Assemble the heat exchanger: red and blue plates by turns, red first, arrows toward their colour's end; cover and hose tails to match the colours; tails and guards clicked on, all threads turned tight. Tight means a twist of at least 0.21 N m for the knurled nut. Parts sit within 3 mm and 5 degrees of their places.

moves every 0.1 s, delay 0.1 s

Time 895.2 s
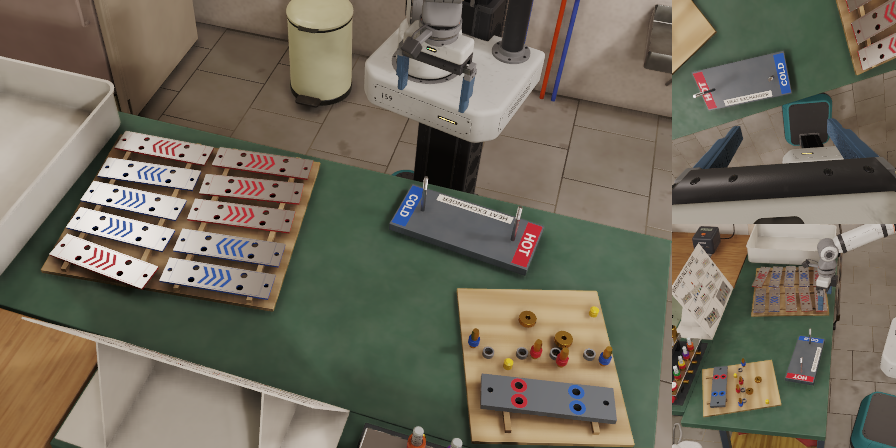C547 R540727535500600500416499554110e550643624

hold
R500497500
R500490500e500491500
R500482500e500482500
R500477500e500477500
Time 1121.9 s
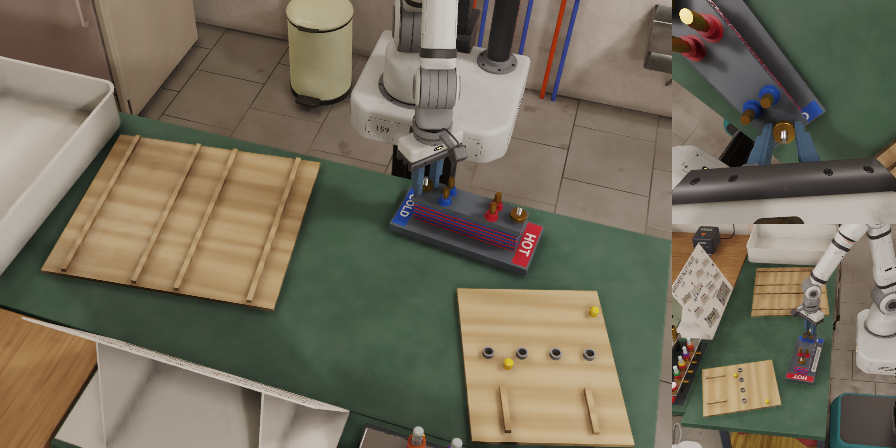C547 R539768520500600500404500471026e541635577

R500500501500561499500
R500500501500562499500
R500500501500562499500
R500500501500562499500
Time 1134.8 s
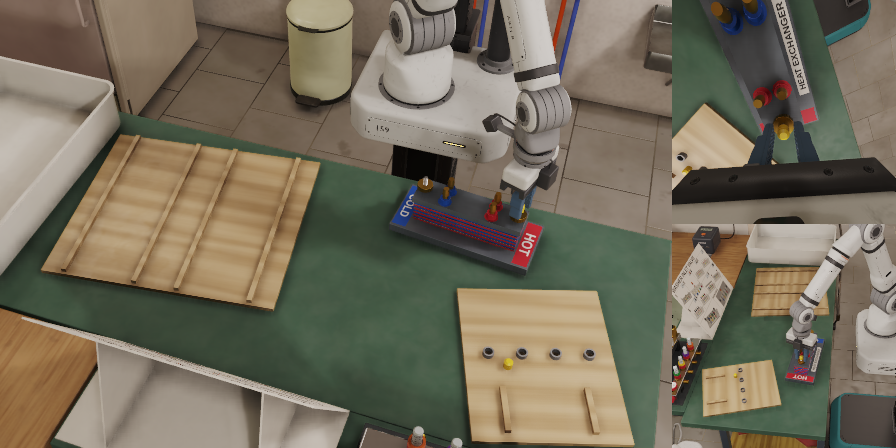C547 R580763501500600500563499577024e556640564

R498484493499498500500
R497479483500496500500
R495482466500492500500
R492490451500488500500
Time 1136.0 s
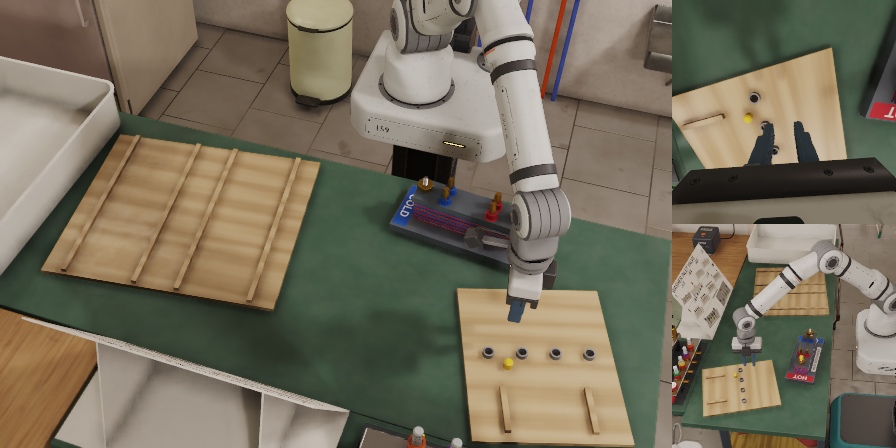C547 R569774443500600501517499599024e556671524

R495524466499491500500
R498513482499495500500
R499504493
hold
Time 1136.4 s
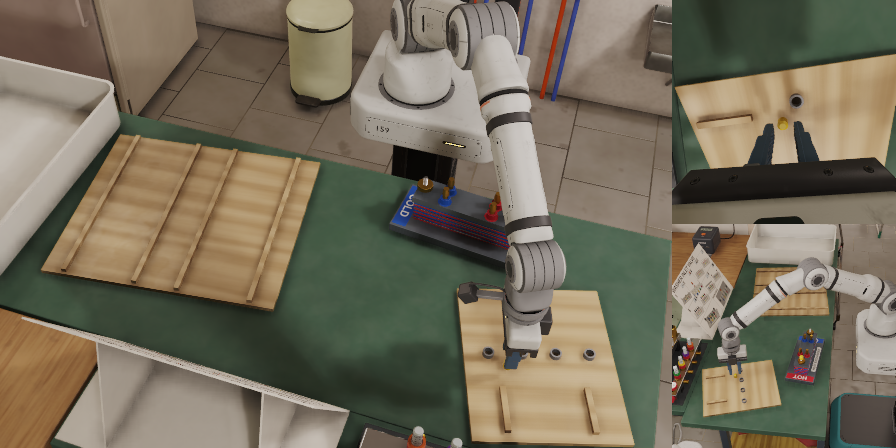C547 R567781434500600500508500600024e555682517

R500500500
hold
hold
R501502500
R501505500
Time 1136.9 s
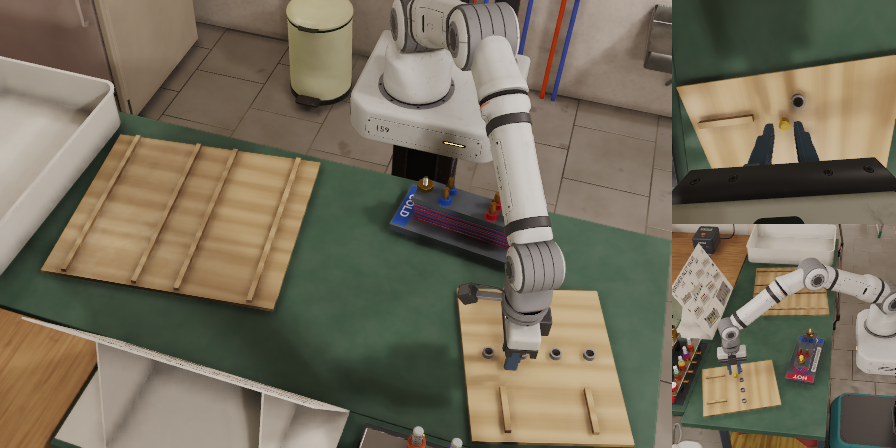C547 R568781434500600500508500600024e555682517

R501509500
R500511500
R500510500
R500506500
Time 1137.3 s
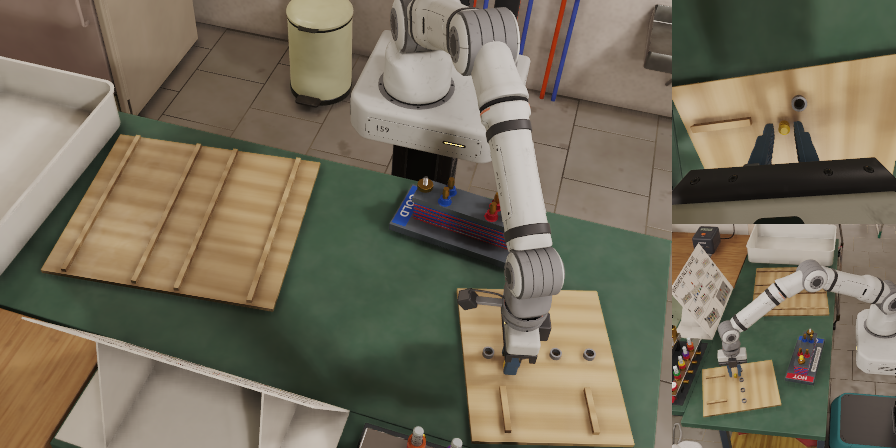C547 R568786434500600500508500600024e555684516

hold
hold
R500500501500499500475
hold
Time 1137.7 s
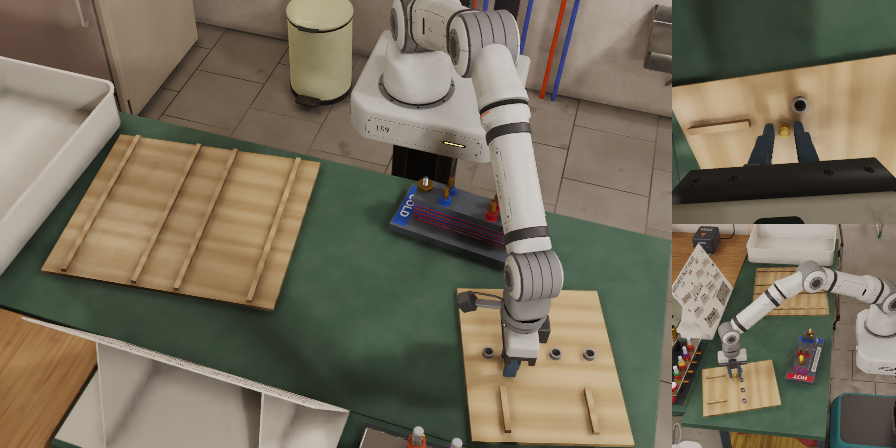C547 R568786434500600500508500600022e555684516

R500500500
hold
hold
hold
R500497500
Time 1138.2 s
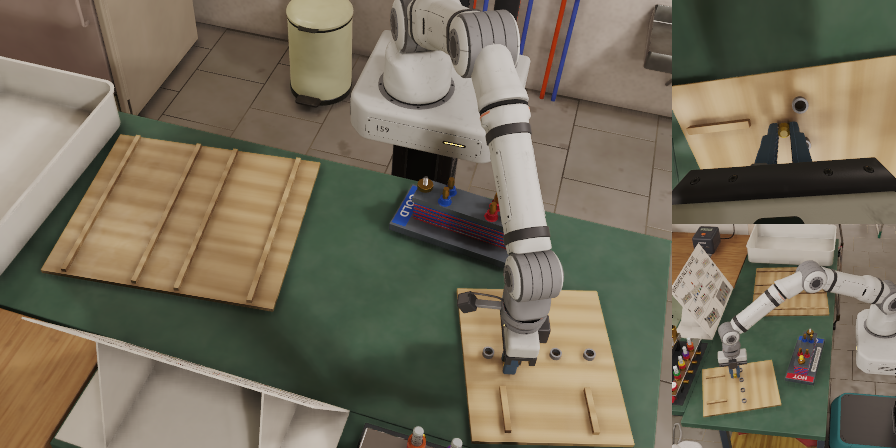C547 R568786434500600500507500600014e555684516

R500492501
R499481504
R497471510
R492461523
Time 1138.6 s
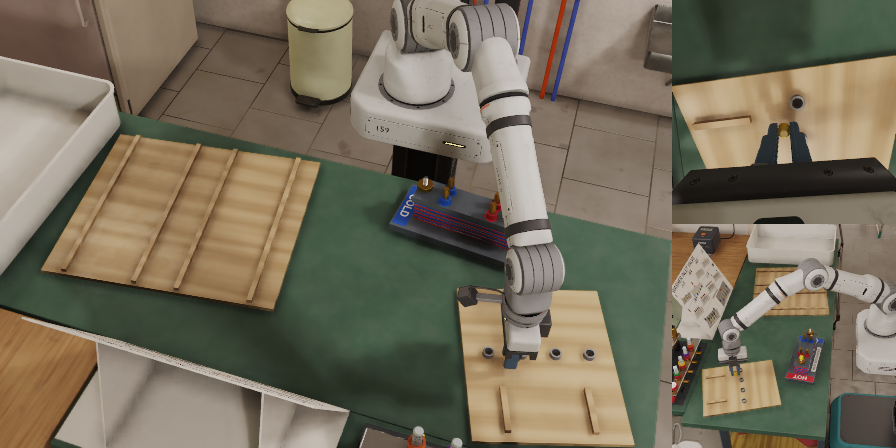C547 R567779435500600500507500600014e555679518

R487457538
R483456551
R481460559
R479471562
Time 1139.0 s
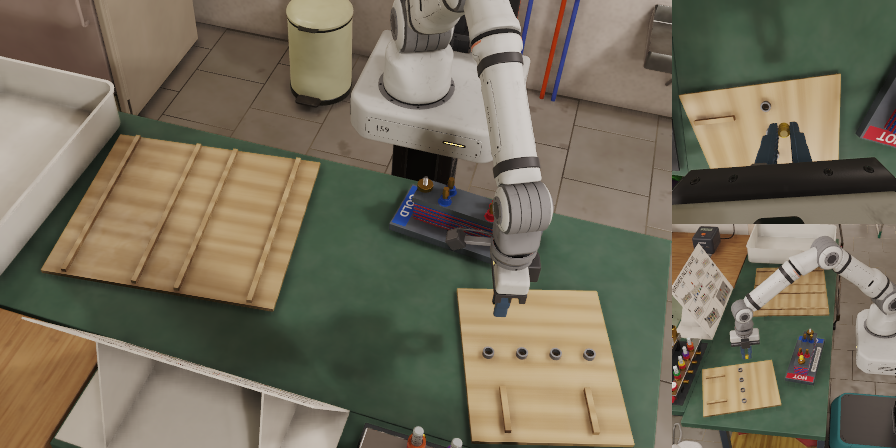C547 R561762454500600499507501600014e551658536

R479481563
R479491563
R479497562
R479500562
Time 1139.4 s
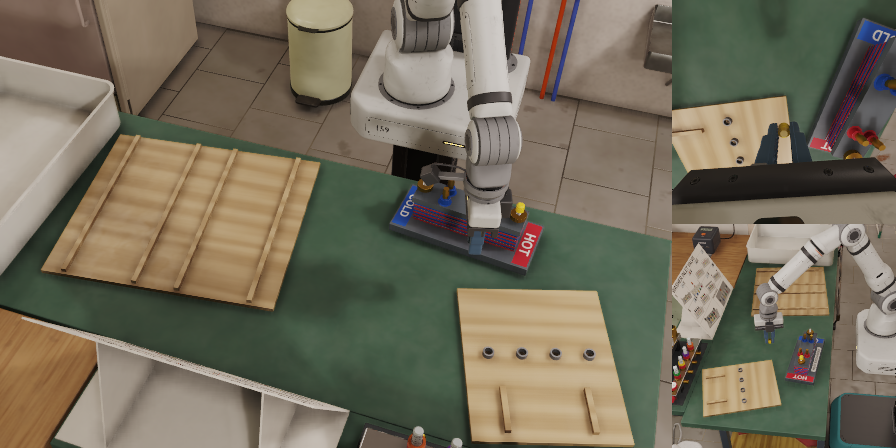C547 R553757480500600499507501600014e546643556

R479501562
R479501563
R479500562
R481500556
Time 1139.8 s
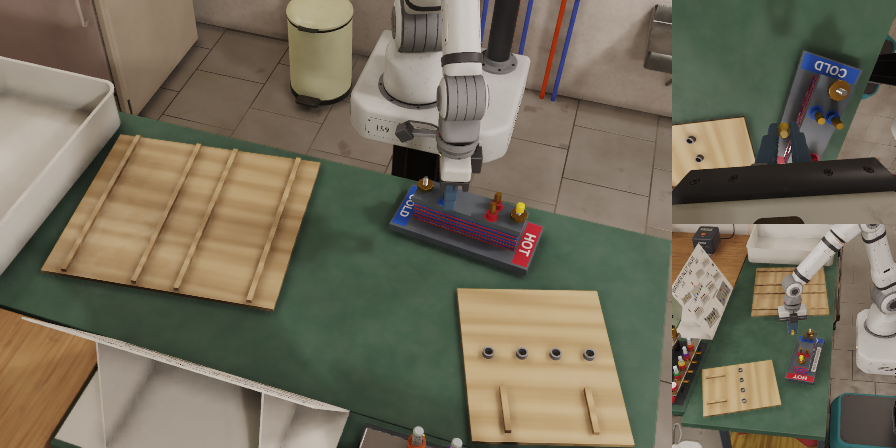C547 R545757505500600499507501600014e543635575

R484502548
R489505532
R494507517
R498505506
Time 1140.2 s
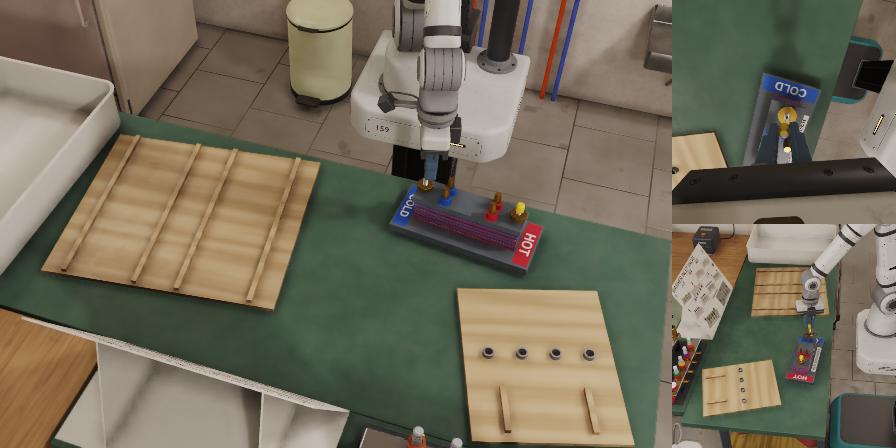C547 R540759520500600500507500600014e541633585

hold
hold
hold
R499502499500501500500
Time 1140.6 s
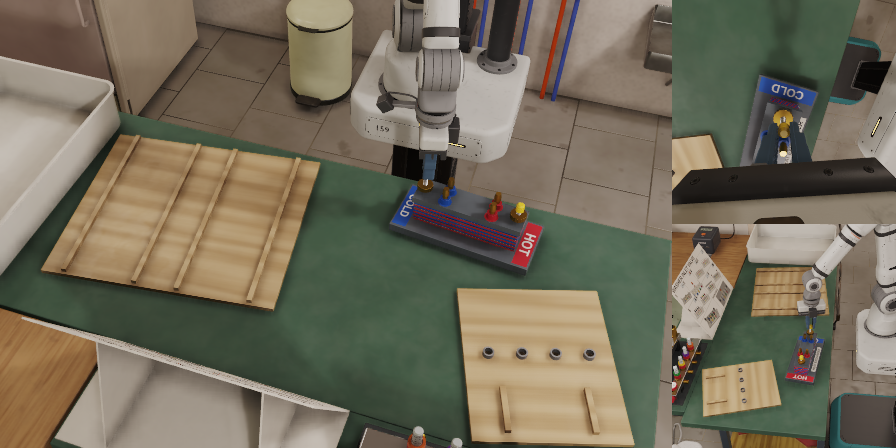C547 R540759520500600500507500600014e541633585

R499504500
R499504500
R499504500
R498503500
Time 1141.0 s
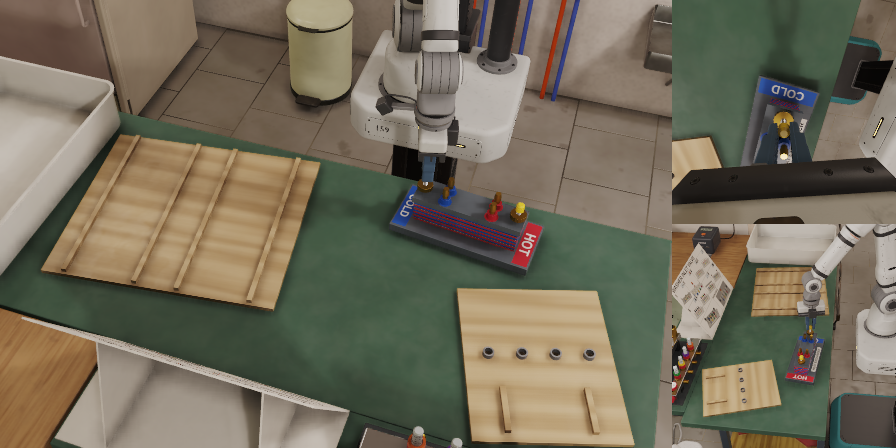C547 R539761520500600500508500600014e541633583

R498503500
R499503500
R500503500
R500502500
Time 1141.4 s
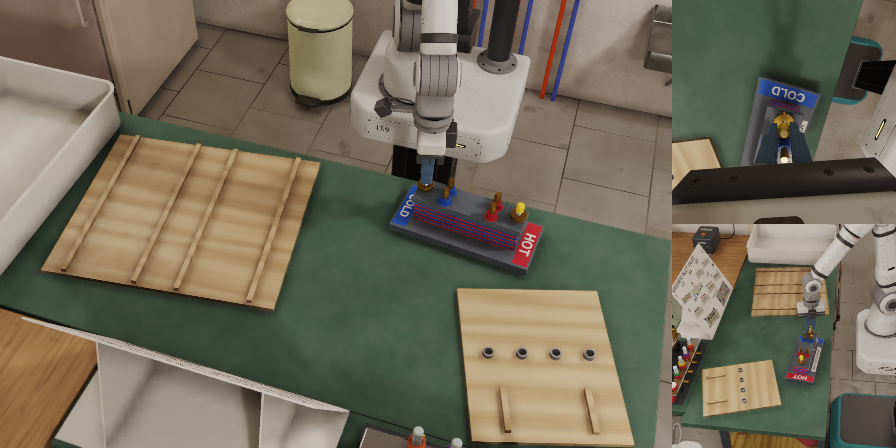C547 R539762520500600500508500600014e541633582

R500501500
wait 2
R500502500
R500505500
R500509500
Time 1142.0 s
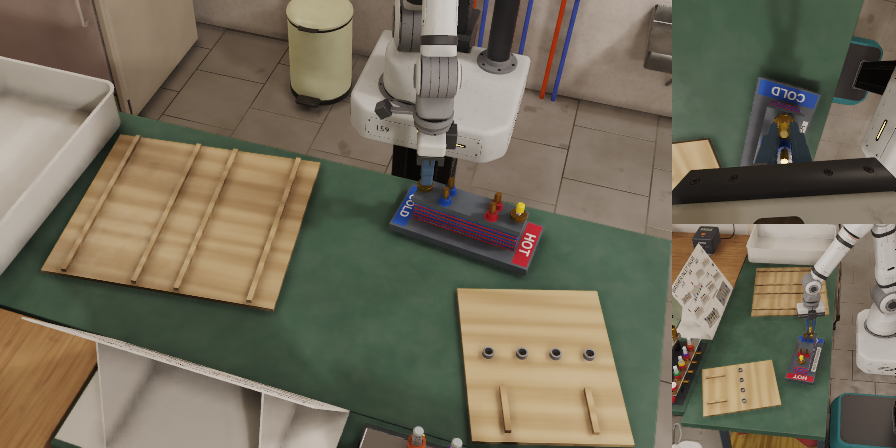C547 R539762520500600500508500600014e541633582

R500514500
R500516500
R499515500
hold
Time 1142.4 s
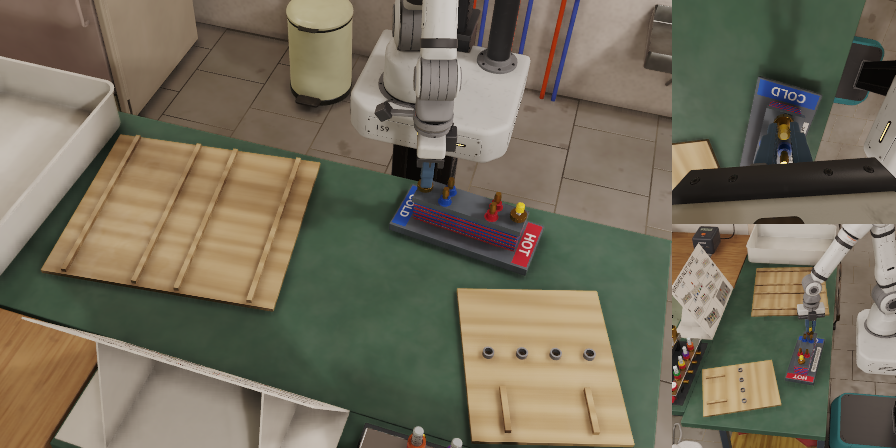C547 R539764520500600500508500600015e541634580

hold
hold
R500506500
R500504500
R500501500
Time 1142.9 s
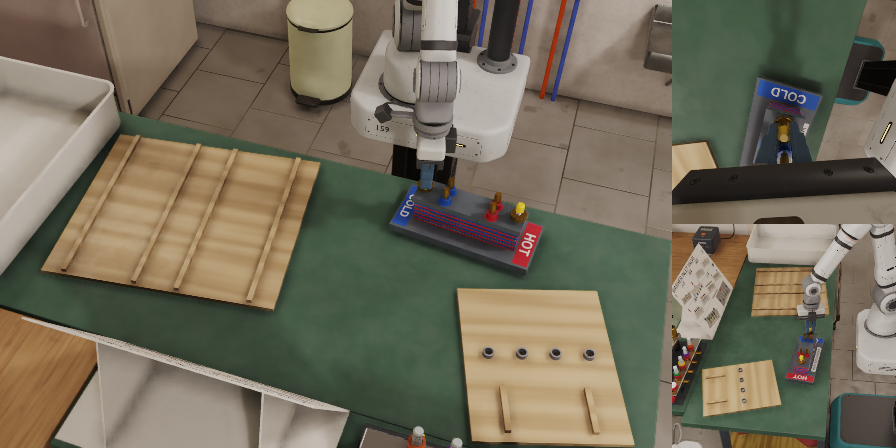C547 R539765520500600500508500600014e541634580

R500499500
R500498500
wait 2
R500498500500500500511
hold
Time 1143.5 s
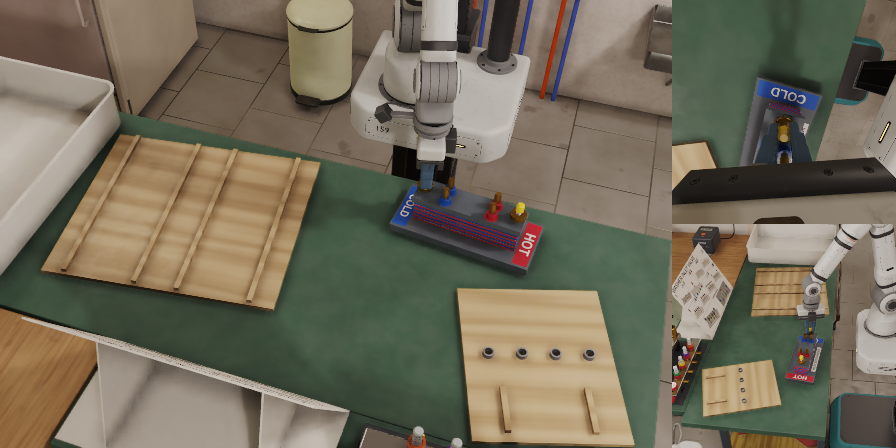C547 R539765520500600500508500600014e541634580

hold
hold
hold
hold
hold
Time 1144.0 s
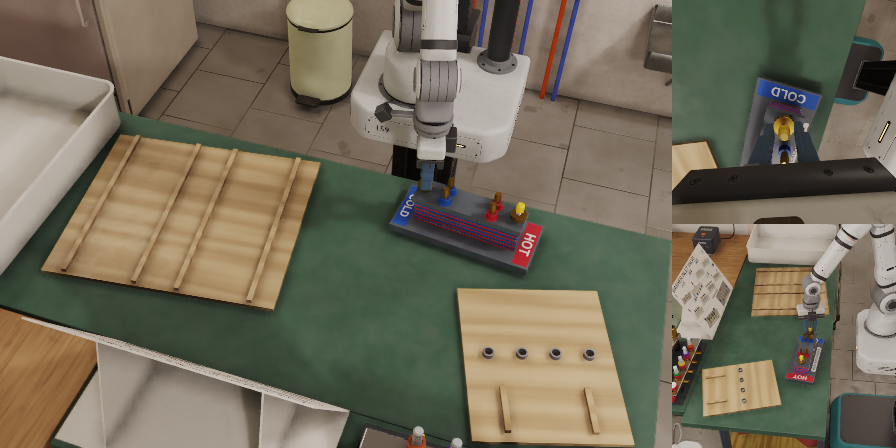C547 R539764520500600500508500600025e541634580

hold
R500497500
R500491500500500500518
R500478500
R500466500500500500540
R500458501500500500540
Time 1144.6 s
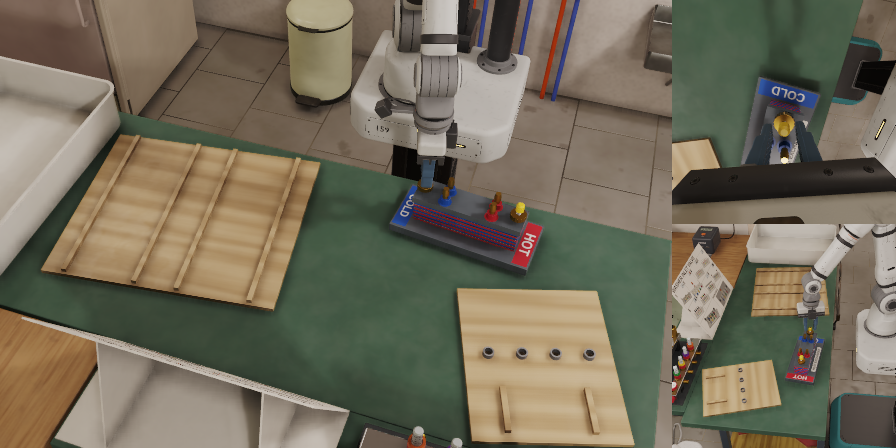C547 R539758520500600500508500600038e541632587

R500455501500500500537
R500456501
R500460500
R500473500
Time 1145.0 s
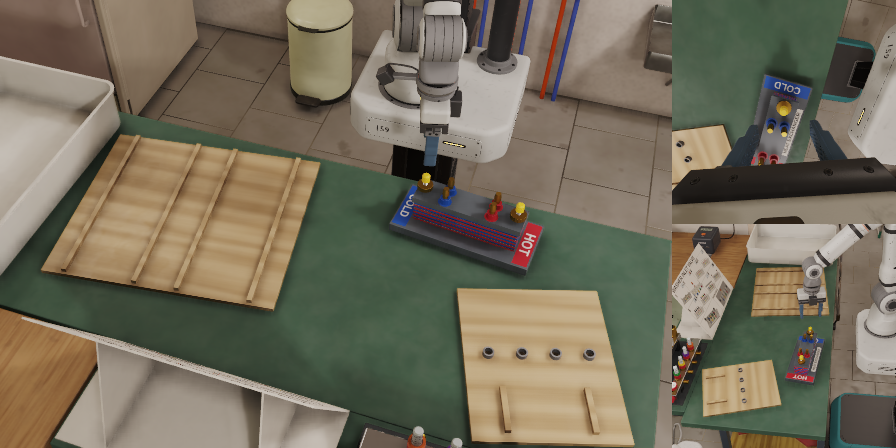C547 R539738520500600500508500600078e542631601

R500485500
R500495500
hold
R500500500
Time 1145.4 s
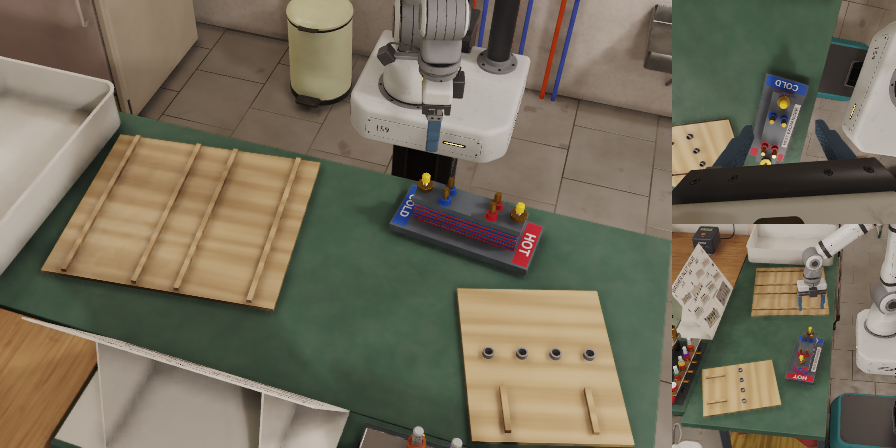C547 R539734520500600500508500600079e542631603

hold
hold
hold
hold
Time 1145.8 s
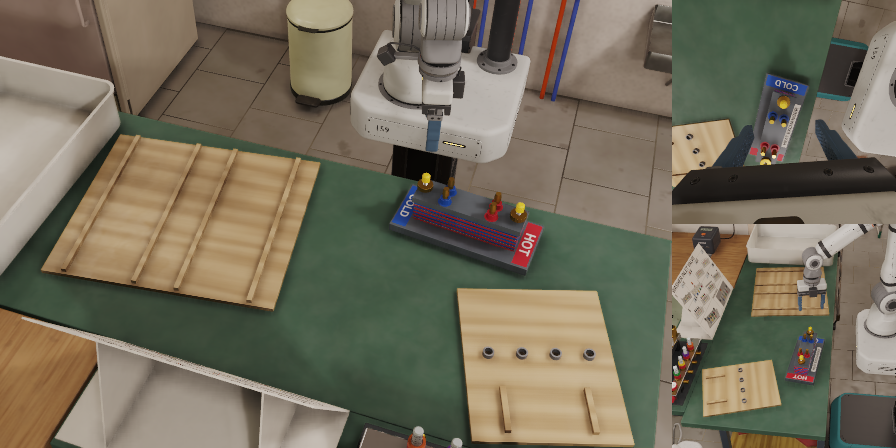C547 R539734520500600500508500600079e542631603

hold
hold
hold
hold
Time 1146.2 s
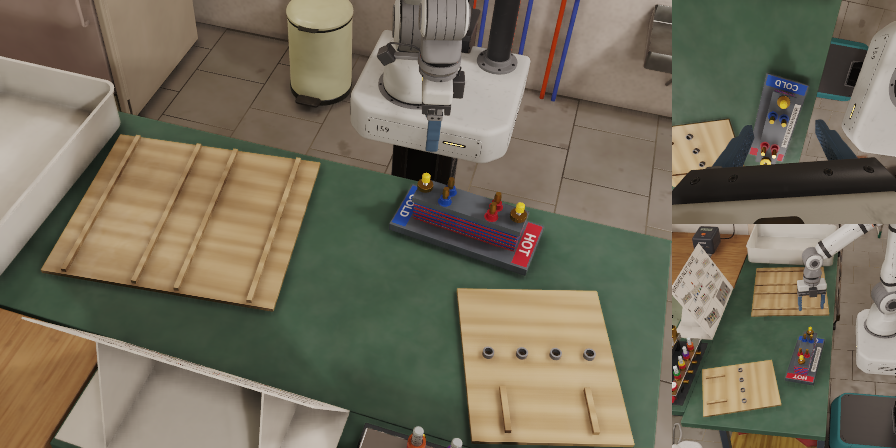C547 R539734520500600500508500600079e542631603

done
